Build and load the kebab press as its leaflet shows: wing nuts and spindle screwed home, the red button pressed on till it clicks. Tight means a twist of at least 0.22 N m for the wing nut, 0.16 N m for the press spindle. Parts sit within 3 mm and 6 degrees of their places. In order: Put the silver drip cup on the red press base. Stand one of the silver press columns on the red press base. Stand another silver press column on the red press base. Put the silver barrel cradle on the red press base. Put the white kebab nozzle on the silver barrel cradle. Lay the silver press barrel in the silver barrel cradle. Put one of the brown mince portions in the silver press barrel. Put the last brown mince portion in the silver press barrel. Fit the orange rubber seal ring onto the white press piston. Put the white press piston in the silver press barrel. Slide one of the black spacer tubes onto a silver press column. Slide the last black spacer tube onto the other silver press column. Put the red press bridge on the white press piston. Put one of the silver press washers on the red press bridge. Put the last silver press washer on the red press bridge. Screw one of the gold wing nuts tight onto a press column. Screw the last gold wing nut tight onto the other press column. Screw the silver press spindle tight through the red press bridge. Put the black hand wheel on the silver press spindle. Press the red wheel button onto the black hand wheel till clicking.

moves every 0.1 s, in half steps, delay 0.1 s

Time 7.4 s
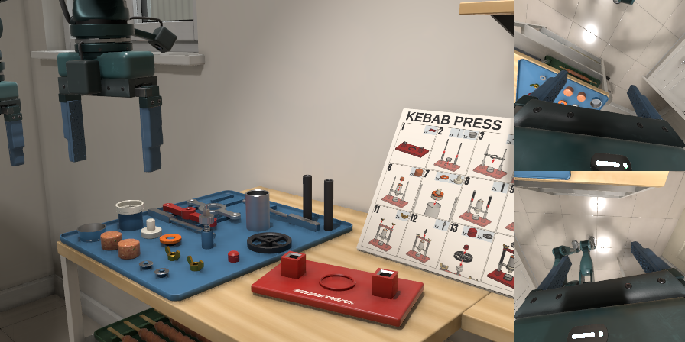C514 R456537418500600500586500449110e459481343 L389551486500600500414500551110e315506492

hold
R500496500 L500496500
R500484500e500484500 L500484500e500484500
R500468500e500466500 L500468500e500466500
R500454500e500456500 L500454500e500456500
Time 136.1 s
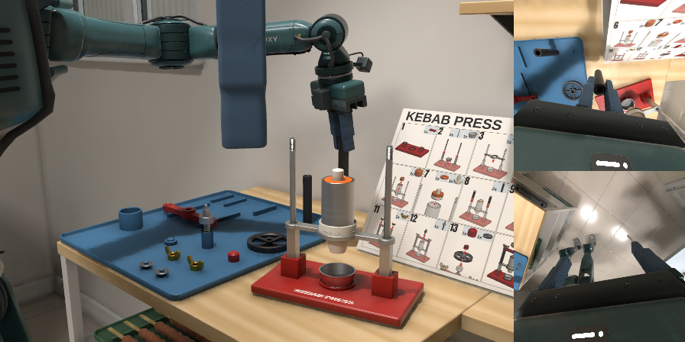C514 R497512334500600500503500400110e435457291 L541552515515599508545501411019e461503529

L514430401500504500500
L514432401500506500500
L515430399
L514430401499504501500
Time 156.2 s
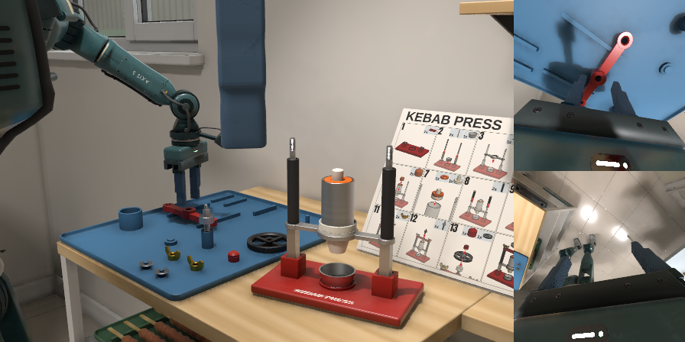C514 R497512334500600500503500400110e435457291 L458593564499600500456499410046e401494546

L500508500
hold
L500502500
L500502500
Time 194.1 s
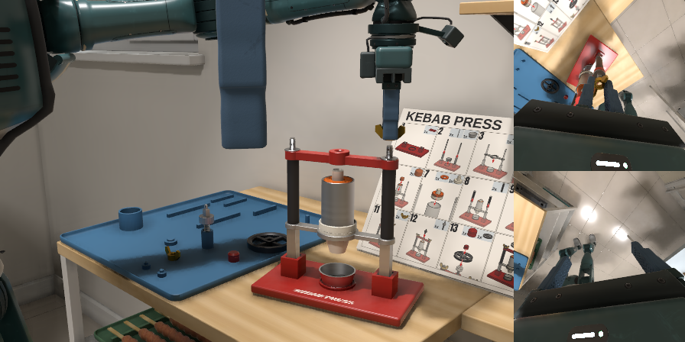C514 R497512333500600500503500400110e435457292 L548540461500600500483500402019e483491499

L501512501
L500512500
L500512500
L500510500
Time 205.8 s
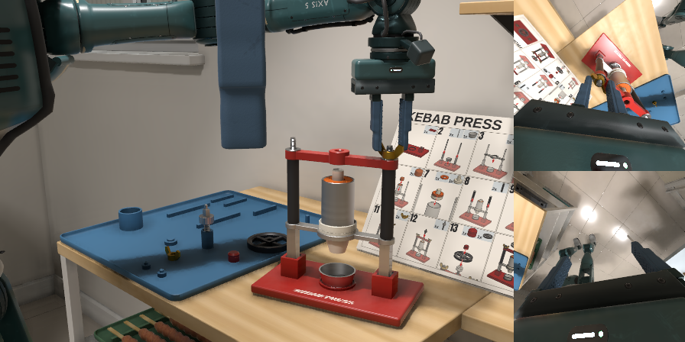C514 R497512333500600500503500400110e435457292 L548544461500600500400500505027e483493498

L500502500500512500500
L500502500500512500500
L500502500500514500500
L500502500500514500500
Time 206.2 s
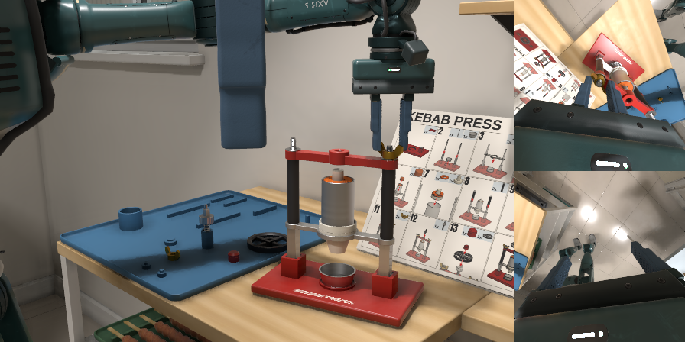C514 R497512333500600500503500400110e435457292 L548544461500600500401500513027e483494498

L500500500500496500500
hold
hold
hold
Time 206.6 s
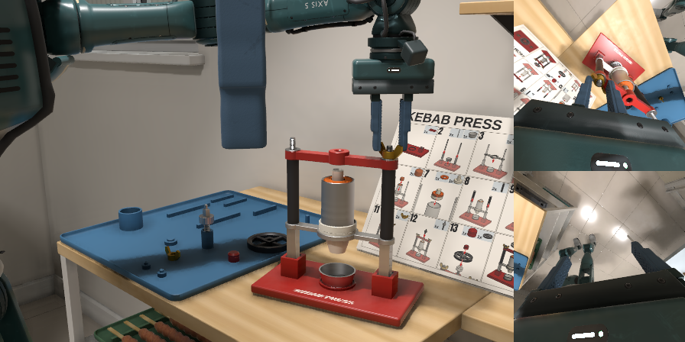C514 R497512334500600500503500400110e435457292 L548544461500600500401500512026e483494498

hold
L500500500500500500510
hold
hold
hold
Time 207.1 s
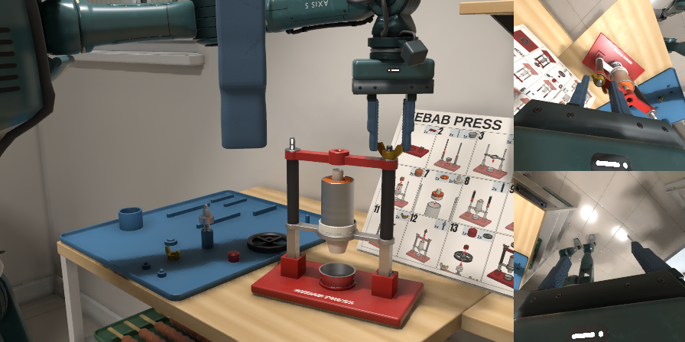C514 R497512334500600500503500400110e435457292 L548544461500600500401500512036e483494498

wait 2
L500484500
L500466500
L499436501
L493412504500496500500
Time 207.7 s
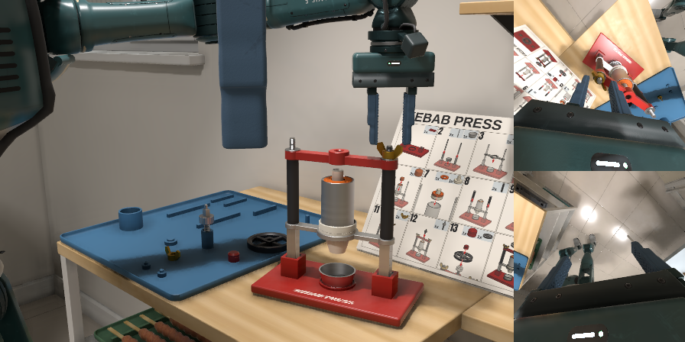C514 R497512334500600500503500400110e435457292 L548539461500600500401500512036e483490498

L481412512500484500500
L468428522500472500500
L453458535500460500500
L439490544500448500500
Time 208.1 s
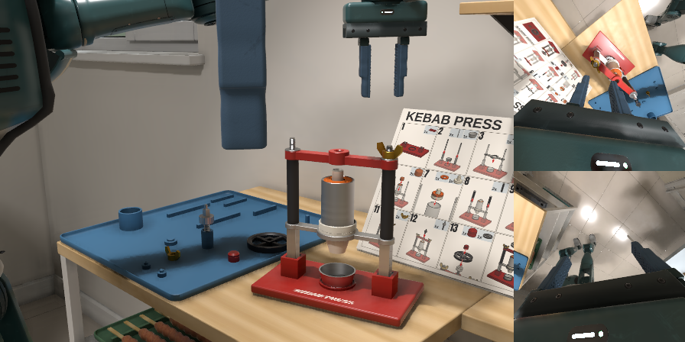C514 R497512333500600500503500400110e435457292 L544522463501600500400501501036e481484501

L427522552499434501500
L415546558499426501522
L413562561499424501500
L411568562500422503500
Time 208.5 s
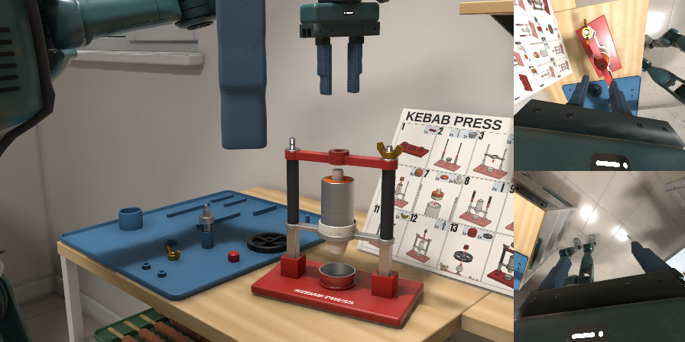C514 R497512333500600500503500400110e435457292 L528525474501600500411501455041e470487519

L411570562500422503500
L413568561499424501500
L410568561499422501500
L410568561499422501500
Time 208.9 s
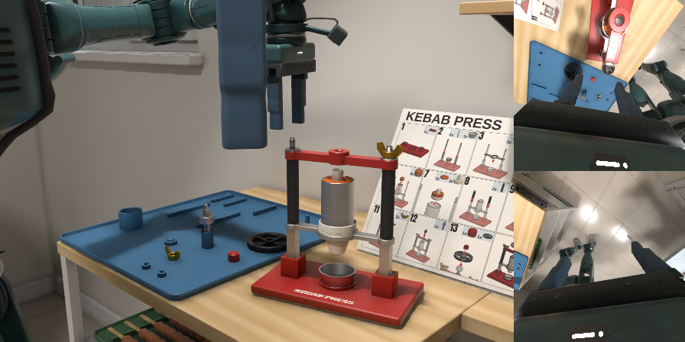C514 R497512333500600500503500400110e435457292 L509540488500600500450500413058e452494535

L413566561500424503500
L413568561500424503500
L411568559500424500500
L413570558500426500500
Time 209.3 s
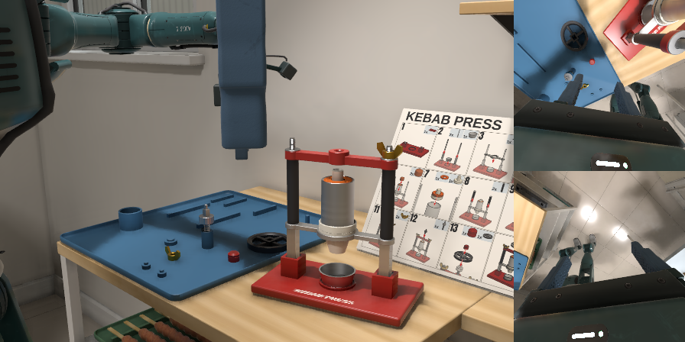C514 R497512333500600500503500400110e435457292 L489555501499600499507499400058e429498545

L415576549500432503500
L420584535500440503500
L426594518500452500500
L436596503500466500500
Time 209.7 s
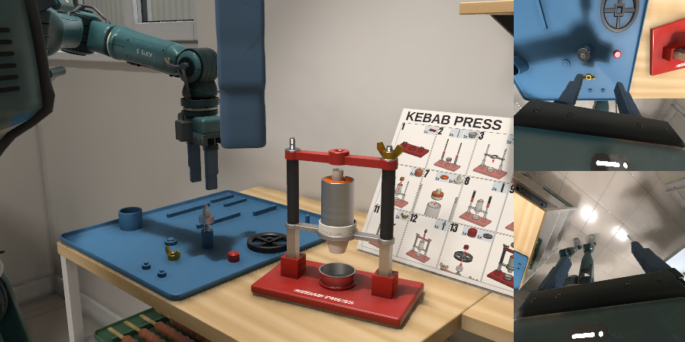C514 R497512334500600500503500400110e435457292 L468574512499600499559500419058e406496547

L453584491500482500500
L466568487500492500500
L477546487
L488530489
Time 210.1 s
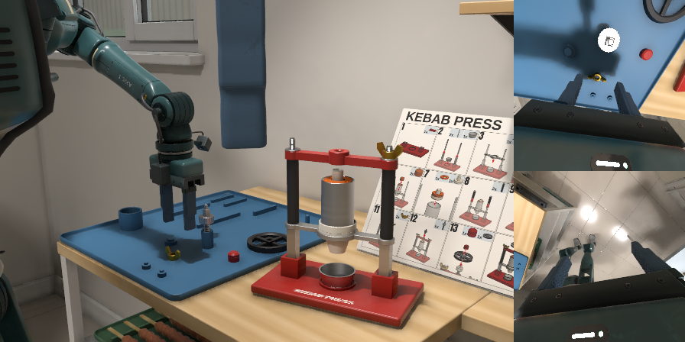C514 R497512334500600500503500400110e435457292 L459590510499600499569500427058e407497547

L493520493
L496512496
L497508497
L499504499
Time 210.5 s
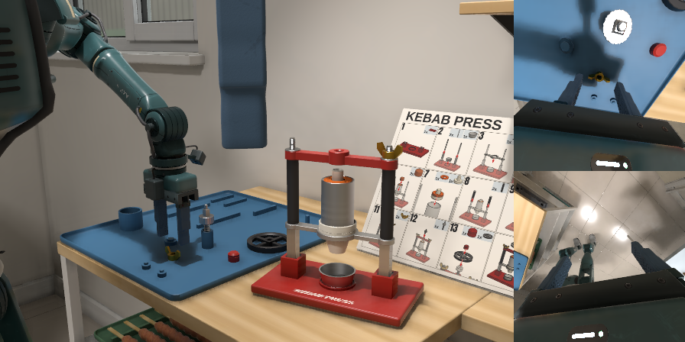C514 R497512334500600500503500400110e435457292 L457595509499600499569500428058e409498547

L500502500
L500502500
hold
hold
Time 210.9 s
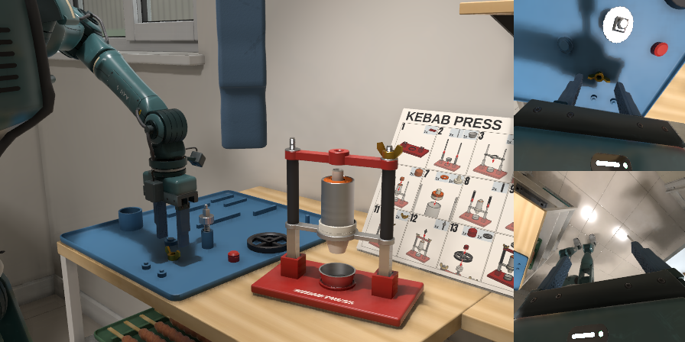C514 R497512334500600500503500400110e435457292 L457596508499600499569500427058e409498547

hold
L499508499500498500500
L497520497
L499530499
L500534500
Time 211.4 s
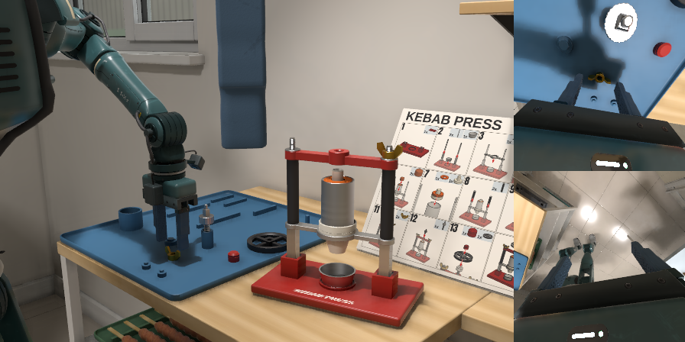C514 R497512333500600500503500400110e435457292 L456598508499600499570500428058e410499547

L500528500
L499518499
hold
hold
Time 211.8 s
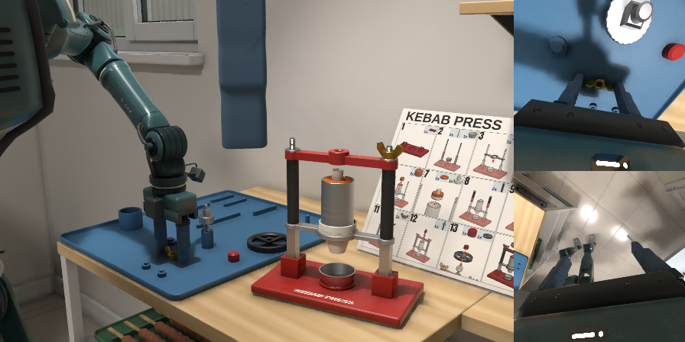C514 R497512334500600500503500400110e435457292 L456604508499600499569500428058e414501547

hold
L501500499500500500475
hold
L501500501
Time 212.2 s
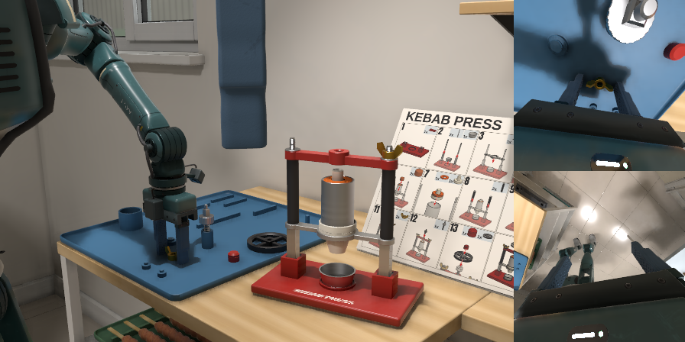C514 R497512334500600500503500400110e435457292 L456604508499600499569500428052e414501547

hold
L500500500
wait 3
L500484500
L503464503
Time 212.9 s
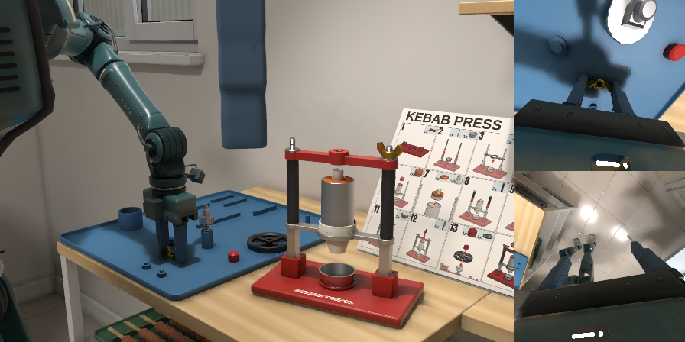C514 R497512334500600500503500400110e435457292 L456604508499600499569500428043e413501547

L512438511
L525416518
L544400517501506501500
L560396510501512501500
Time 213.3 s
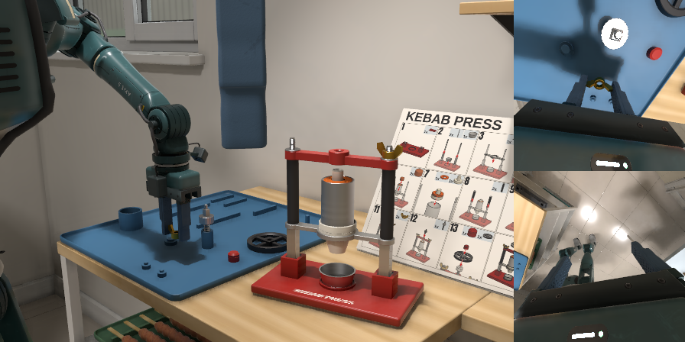C514 R497512334500600500503500400110e435457292 L460588511499600499569500428043e407496547

L575406494500520500500
L586418476500526500500
L589422461500530500500
L586422452500534500500
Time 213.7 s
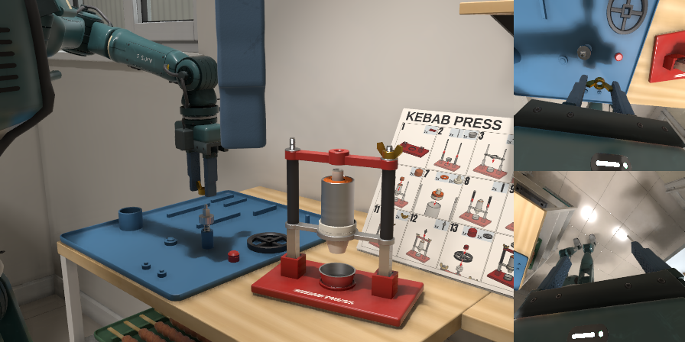C514 R497512334500600500503500400110e435457292 L477568508499600500556500417043e418499547

L582420445500536500500e600502484
L578418441500536500500
L573418440500536500500
L572420438500536500500
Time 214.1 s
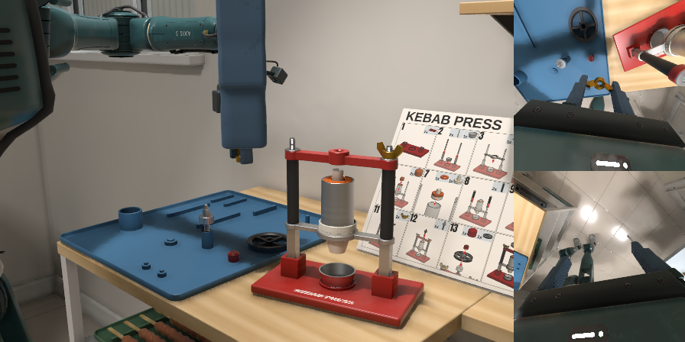C514 R497512334500600500503500400110e435457292 L493553498499600500535500406043e435499543

L565426443500534500500
L555438450500530500500
L546458460499524499500
L533482471499516499500
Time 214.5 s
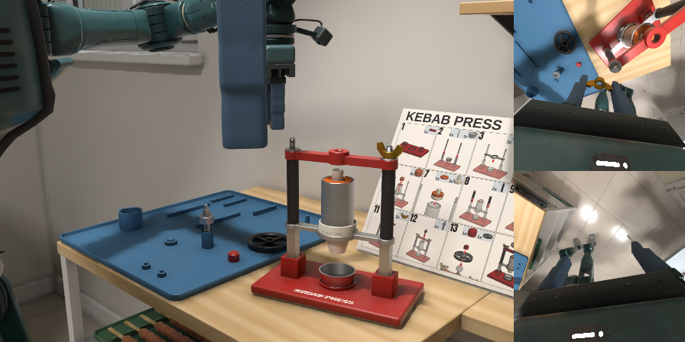C514 R497512333500600500503500400110e435457292 L507537485498600500510500400043e454496534

L522506482500510500500
L512520490500506500500
L504520496
L501516499
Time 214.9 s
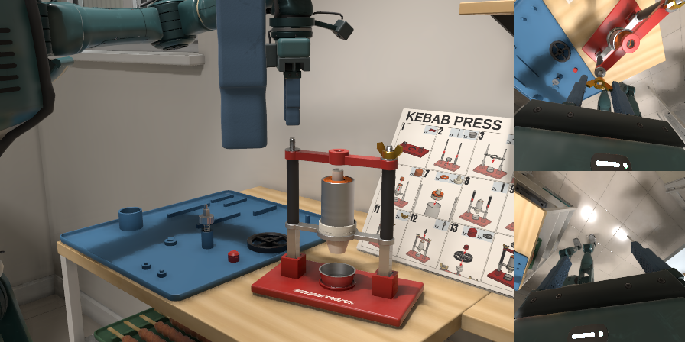C514 R497512333500600500503500400110e435457292 L513537481498600500501500400043e460495530

L500510500
L500506500
hold
hold
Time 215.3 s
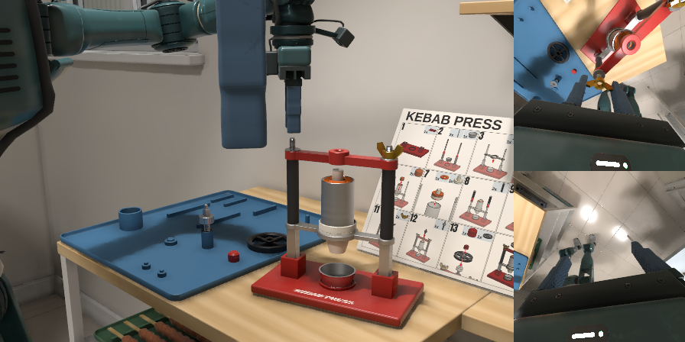C514 R497512333500600500503500400110e435457292 L513539480499600500501500400043e460496530

hold
L499504501
L499508501500500497500
L499510501501500496500
L499510501501500496500
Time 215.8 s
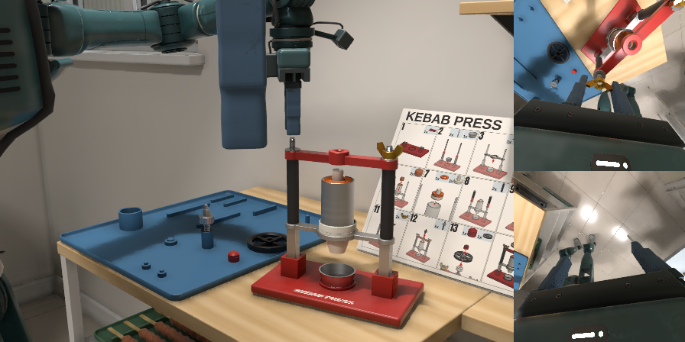C514 R497512333500600500503500400110e435457292 L513540481499600500501500400043e459497531

L499512499
L500512500
L500510500
L500510500
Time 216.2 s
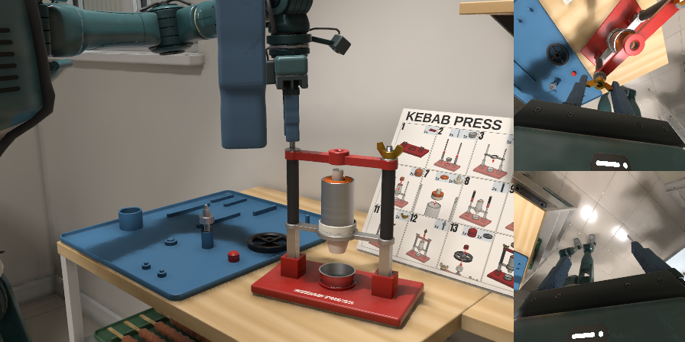C514 R497512334500600500503500400110e435457292 L513543481501600500500500400043e458498531

L500510500
L500510500
L500508500
hold
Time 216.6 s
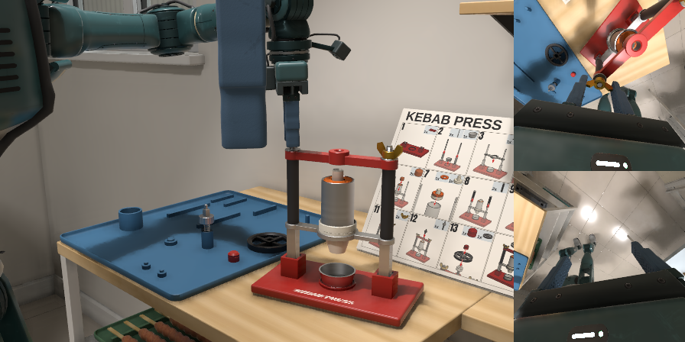C514 R497512334500600500503500400110e435457292 L513545481501600500501500400043e458499531

hold
L501504501501548501500
L500504503501594501500e499496501
L500504503501612501500
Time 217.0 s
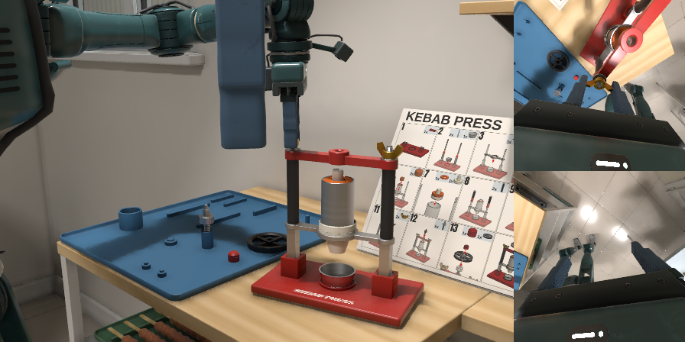C514 R497512333500600500503500400110e435457292 L513545481501600500477500403043e458499531

L500504503503614503500
L502504504503614503500
L502504504501614501500
L500504503501614501500
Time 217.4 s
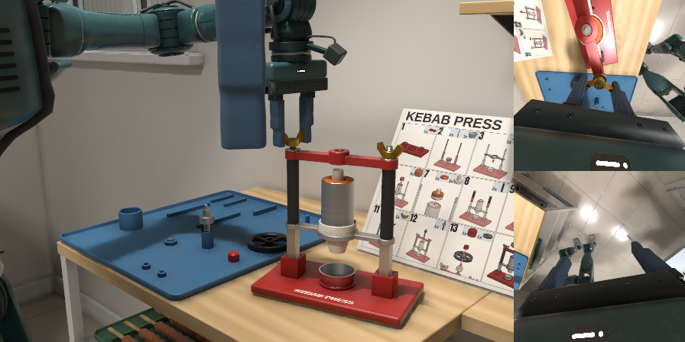C514 R497512333500600500503500400110e435457292 L513545481500600499407499463043e458499531

L500504503501606501514e500498500
L499504501500566503509
L500502500500524500500
L500500500500504500500
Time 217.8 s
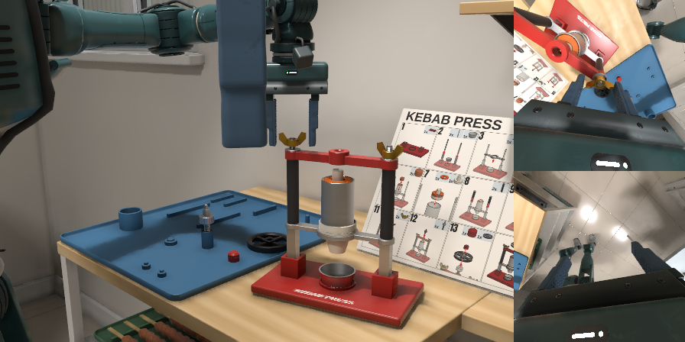C514 R497512334500600500503500400110e435456291 L513546481498600500401498512052e458498531

L500498500500494500500
L501496499500470500500
L501492499500444500500
L500490497500430500500
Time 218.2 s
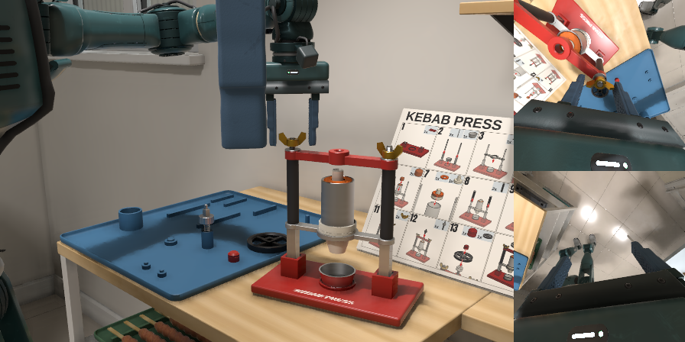C514 R497512334500600500503500400110e435456291 L513545481499600500400499497052e458498531

L500490497500428500500
L499492499500428500500
L500492500501434501494e503490500
L500496500501460501500
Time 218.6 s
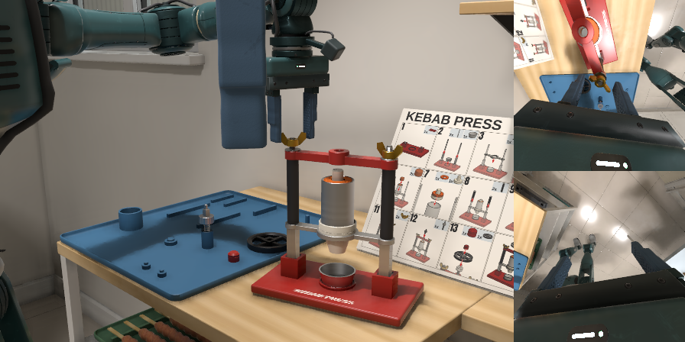C514 R497512334500600500503500400110e435456291 L513543481498600500419499442050e459497531

L501498499500486500500
hold
hold
hold
L508498474500490500500
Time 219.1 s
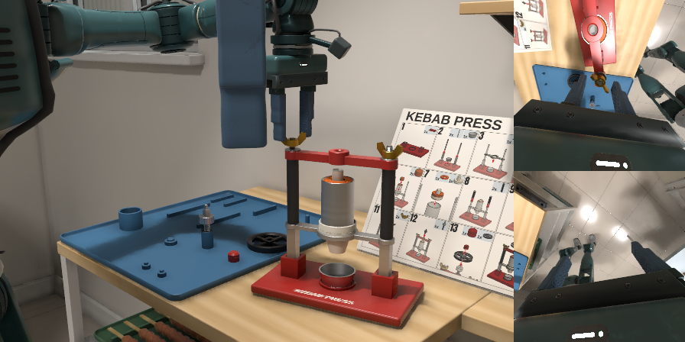C514 R497512334500600500503500400110e435457292 L513543481498600500423499437046e459497531

L513496449501478499500
L503498445501476499500
L487500455499476499500
L471500473499476499500
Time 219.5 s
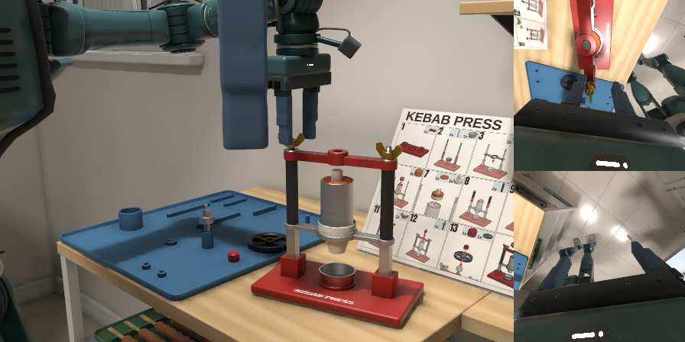C514 R497512333500600500503500400110e435457292 L514542471499600500433500426046e464497526

L460500487500476500500
L455500507500476500500
L457500522499476501500
L470500535500476503500
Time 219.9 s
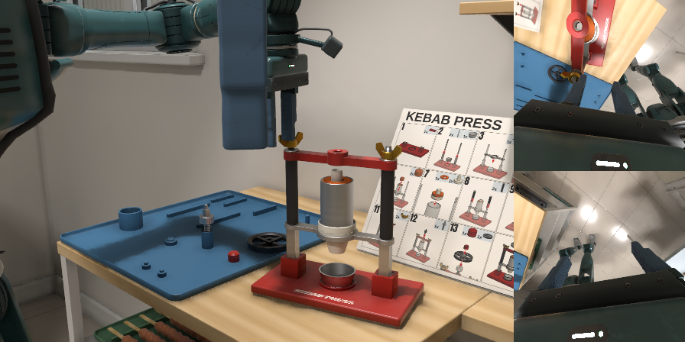C514 R497512333500600500503500400110e435457292 L506542470500600500447500415046e462497528

L487500543501474501500
L512500539500476500500
L531502532500476500500
L546500518500476500500
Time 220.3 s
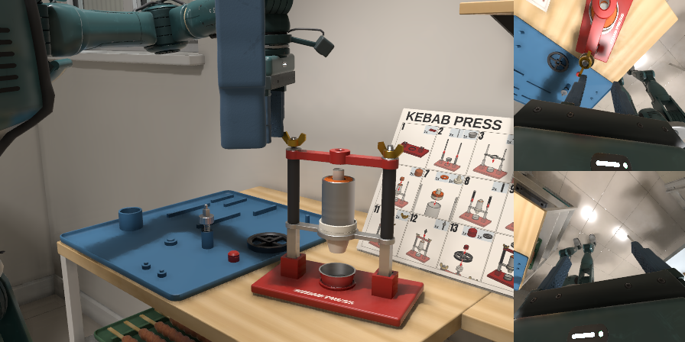C514 R496512333500600500503500400110e435457292 L506542479499600500467499406045e456497533

L557500504500476500500
L559500487500474500500
L552500472500476500500
L533500462501478499500
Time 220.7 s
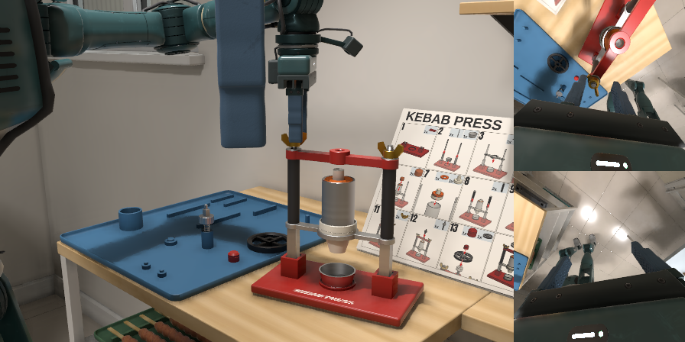C514 R497512334500600500503500400110e435457292 L518542477498600499485499401046e464498527

L512500459501476499500e526494478
L490500461499476499500e514494488
L471500467499476499500
L457500481500476500500
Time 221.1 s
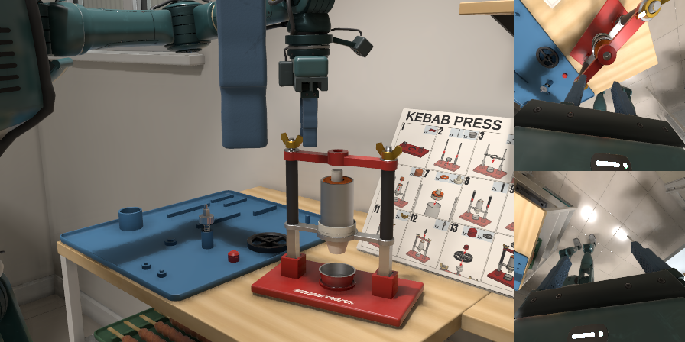C514 R497512334500600500503500400110e435457292 L518543470499600500501500400046e467497523

L453500497500476500500
L457500514500476500500
L467500529500476500500
L490502540500476503500
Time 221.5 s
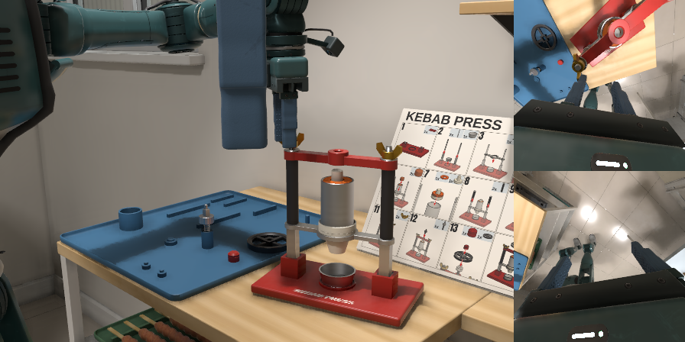C514 R497512333500600500503500400110e435457292 L508542470500600500519500402046e463497527

L510502545500476503500
L530502542501474501500
L546500535500474500500
L556500520500476500500
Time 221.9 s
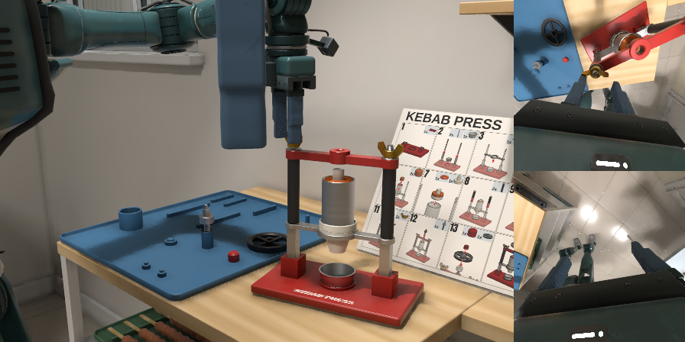C514 R496512333500600500503500400110e435457292 L512543479499600500537500407046e459497531

L557500504500476500500
L548500484500476500500
L532500469501478499500
L510500460501478499500
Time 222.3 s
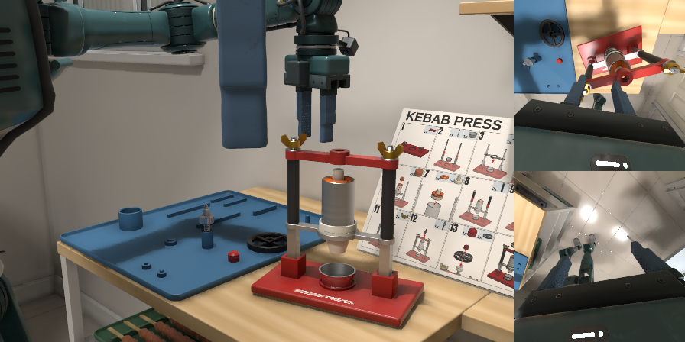C514 R497512334500600500503500400110e435457292 L523543477498600500556501417046e467497524

L492500456500476497500
L475500463499476499500
L462500473500476500500
L457500490500476500500e485494519
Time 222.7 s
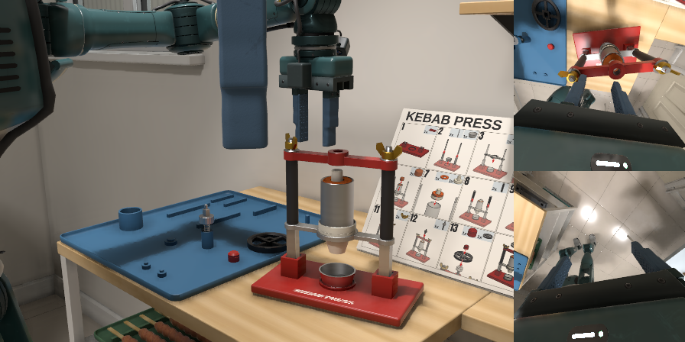C514 R497512334500600500503500400110e435457292 L520543470500600500568500427046e468497522

L459500508499476501500
L470500529499476501500
L483502544500476503500
L502502554501474501500
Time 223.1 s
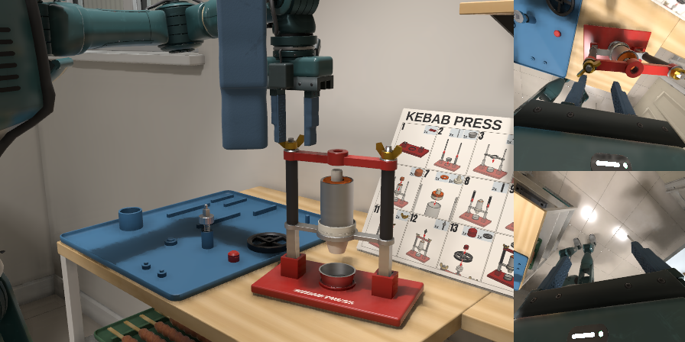C514 R497512333500600500503500400110e435457292 L513543473500600500580500441046e463497527

L520500555500474500500
L535500547500476500500
L543500536500476500500
L546500513500476500500
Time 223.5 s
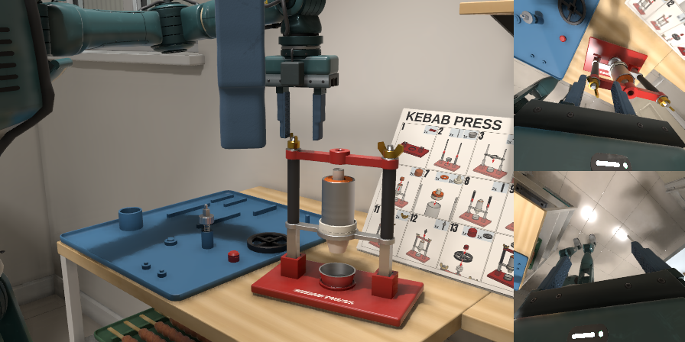C514 R497512334500600500503500400110e435457292 L519543485499600499591501459046e460497530

L542500490500476500500
L530500471501476499500
L516500457501478499500
L497500453500476500500
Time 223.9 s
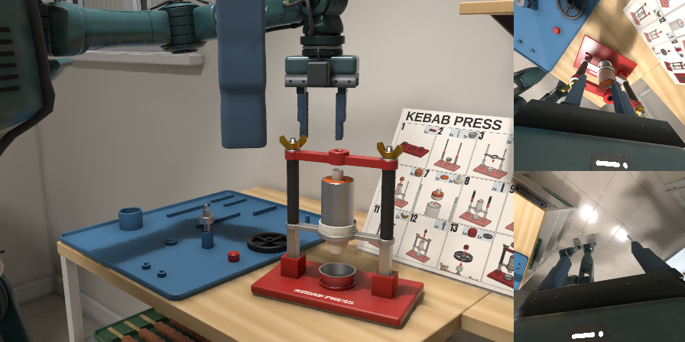C514 R497512334500600500503500400110e435457292 L525543481499600500597501475046e465497525

L483500457500476500500
L469500468499476499500
L460500484500476500500
L459502511500476500500
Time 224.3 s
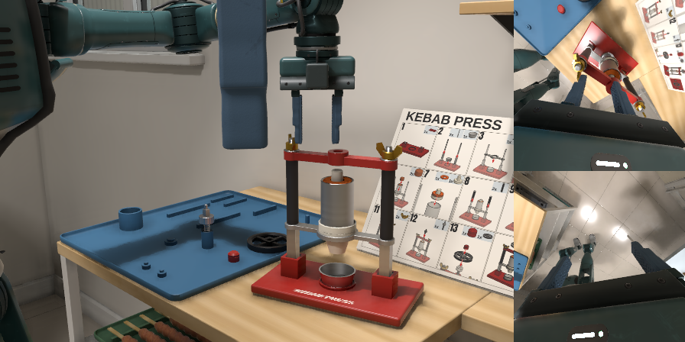C514 R497512333500600500503500400110e435457292 L521543473499600500600501493046e467497523

L463502531500476500500
L472502548499476501500
L483500553499474501500
L489500526500470500500
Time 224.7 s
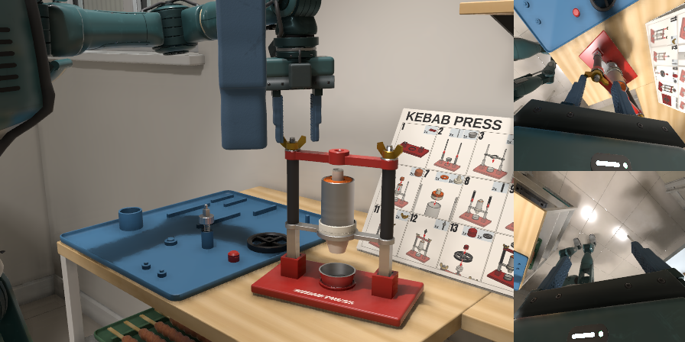C514 R497512333500600500503500400110e435457292 L514543480500600500599500511046e460498530

L493500493501468501500
L498500484501478501500e507494496
L500498492500492500500e504490498
hold
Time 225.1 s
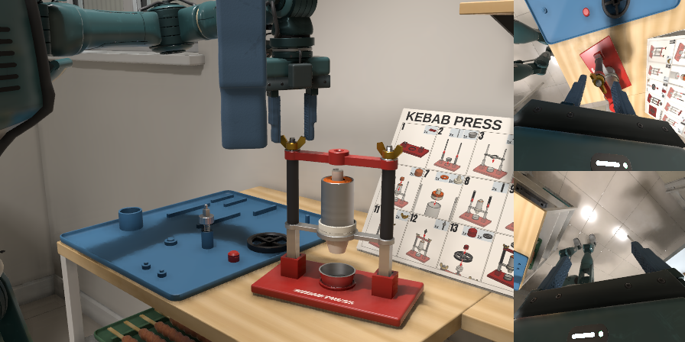C514 R497512333500600500503500400110e435456292 L513543481499600500596501530046e459497531

L499500501500502500480
hold
L500500500500500500500
hold
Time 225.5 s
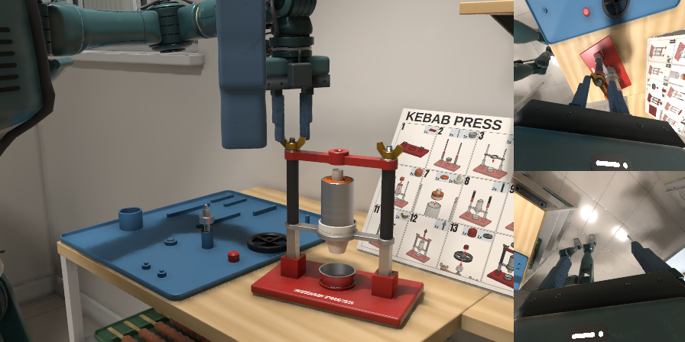C514 R497512333500600500503500400110e435457292 L513543481499600500596501529028e459497531

hold
hold
L501502501500546500500
L501504501500594500500
L500506500499610501500
